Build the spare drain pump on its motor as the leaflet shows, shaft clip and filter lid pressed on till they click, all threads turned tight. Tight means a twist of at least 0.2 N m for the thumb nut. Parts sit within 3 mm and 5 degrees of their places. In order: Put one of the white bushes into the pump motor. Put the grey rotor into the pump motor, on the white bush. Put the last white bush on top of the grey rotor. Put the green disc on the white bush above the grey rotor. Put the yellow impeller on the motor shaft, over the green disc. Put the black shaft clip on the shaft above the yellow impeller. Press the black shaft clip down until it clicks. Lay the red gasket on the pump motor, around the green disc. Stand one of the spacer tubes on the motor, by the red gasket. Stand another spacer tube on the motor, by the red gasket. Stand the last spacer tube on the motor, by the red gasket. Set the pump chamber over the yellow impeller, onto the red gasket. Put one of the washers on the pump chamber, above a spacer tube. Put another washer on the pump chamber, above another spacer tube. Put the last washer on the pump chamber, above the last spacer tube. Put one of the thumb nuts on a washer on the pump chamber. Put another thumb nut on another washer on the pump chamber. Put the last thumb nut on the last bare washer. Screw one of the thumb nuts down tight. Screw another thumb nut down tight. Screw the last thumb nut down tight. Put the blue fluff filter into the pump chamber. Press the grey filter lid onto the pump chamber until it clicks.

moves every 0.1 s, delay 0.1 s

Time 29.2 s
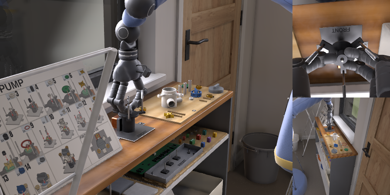C519 R486623585500600500437500422012t500481658i515516660m485515660e559492654

Rt500496500i500504500m500503500
Rt500496500i500505500m500504500
Rt500496500i500506500m500507500
Rt500498500
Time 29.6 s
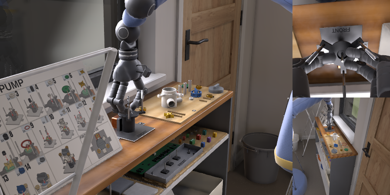C519 R486623585500600500437500422019t500477658i515519660m485518660e559492654

hold
hold
hold
R500496499
R500492499
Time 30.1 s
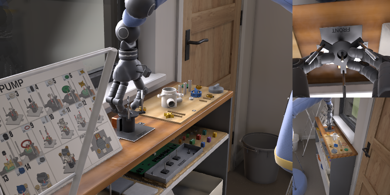C519 R486622585500600500437500422026t500475658i515524660m485524660e559492654

R500489498
R500486498
R500480498
R500475498e508487498
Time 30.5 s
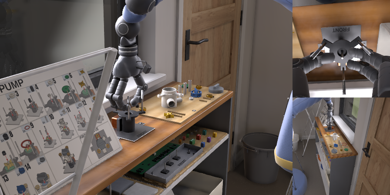C519 R486618585500600501437500422026t500475658i515524660m485524660e560490654

R500473499e508486497
R500474499e508487497
R501479499e506490497
R500484498e504493498
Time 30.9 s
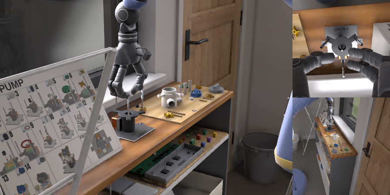C519 R486608585499600500437500422026t500475658i515524660m485524660e564483653

R500491498e501497499
Re499500499
hold
hold
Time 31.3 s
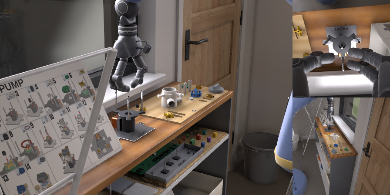C519 R486604585500600500437500422026t500475658i515524660m485524660e565481652

R504493503t500502500m500499500
R509489509i500498500m500498500
R516492518500497500500
R521498526500492500500e520496523
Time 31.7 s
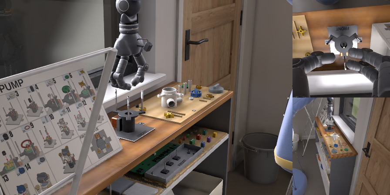C519 R488602587500600501437500422024t500476658i515523660m485523660e568479654

R522503527500478499500e521493520
R521505525500464499500e520490515
R526509532500460499500e525490520
R533511541500462500500e532492527
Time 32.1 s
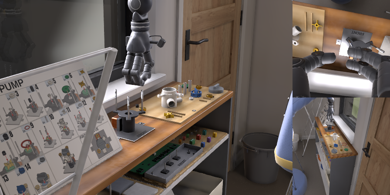C519 R497603598500600500465500406022t500477658i515522660m485522660e577476663

R538513547500462500500e537494532
R539513548500462499500e536496530
R538513546500462499500e536497528
R537513545500462499500e536497526
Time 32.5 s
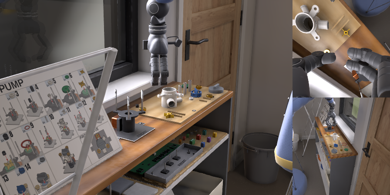C519 R512609618500600500521500402022t500477658i515522660m485522660e592472675

R537512545501463500500e537498525
R538512545501463500500e537500524
R535511543501461499500e535501521
R530509537501460499500
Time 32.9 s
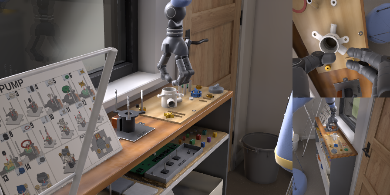C519 R527615638499600500570500429022t500477658i515522660m485522660e609471687

R521508526500462499500e522517526
R514506517500468499500e517533536
R515510517501481500500e516543540
R517514519501493500500e518546540
